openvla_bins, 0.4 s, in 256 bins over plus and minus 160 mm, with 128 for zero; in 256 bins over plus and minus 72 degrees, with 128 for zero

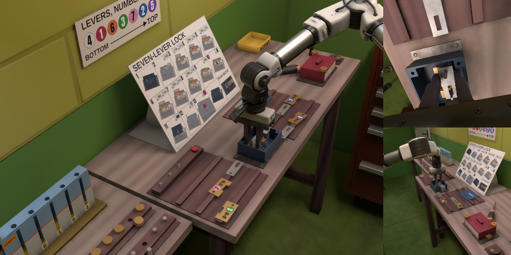R 184 42 1375, 5 81 58, -84 -28 46, 25. Base. Camera 882, -4 -81 -59

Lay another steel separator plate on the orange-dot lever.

128 130 129 128 128 128 93 128 128 128
